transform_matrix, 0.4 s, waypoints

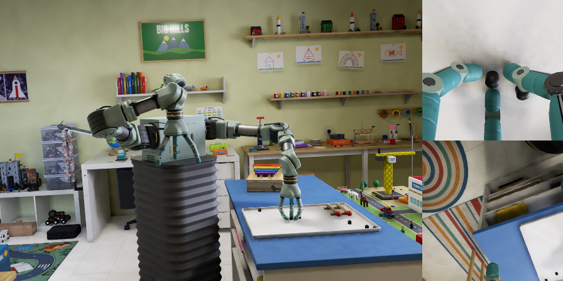R 443 -275 331, 0 0 -100, 0 100 0, 142, tips 0 -82 147, 71 41 147, -71 41 147. L 561 227 20, 0 0 -100, -56 83 0, 26, tips 0 21 147, 18 -11 147, -18 -10 147. Base. Camera 1637 -1097 557, -77 63 -11, 64 77 -5
right matrix: -1.000 0.000 -0.002 0.443 0.000 1.000 0.001 -0.275 0.002 0.001 -1.000 0.331; gripper: 0.142; thumb: 0.000 -0.082 0.147; index: 0.071 0.041 0.147; middle: -0.071 0.041 0.147
left matrix: -0.828 -0.561 0.002 0.561 -0.561 0.828 0.000 0.227 -0.001 -0.001 -1.000 0.020; gripper: 0.026; thumb: 0.000 0.021 0.147; index: 0.018 -0.011 0.147; middle: -0.018 -0.010 0.147
base: 0.000 0.000 0.000

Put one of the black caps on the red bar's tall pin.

right matrix: -1.000 0.000 -0.001 0.443 0.000 1.000 0.000 -0.276 0.001 0.000 -1.000 0.331
left matrix: -0.828 -0.561 0.002 0.561 -0.561 0.828 0.000 0.227 -0.002 -0.001 -1.000 0.020; gripper: 0.014; thumb: 0.000 0.013 0.147; index: 0.013 -0.007 0.147; middle: -0.013 -0.008 0.147
